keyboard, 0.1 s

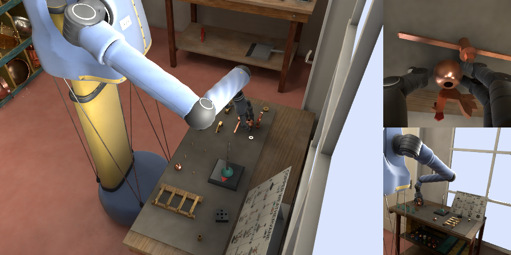R 261 1368 1354, 33 94 -6, 23 -2 97, 43, tips 0 -33 176, 15 32 178, -15 33 178. Base. Camera 1413, -2 72 70, 100 3 0

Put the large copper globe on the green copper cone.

> a3 r15 s5 q1 x15
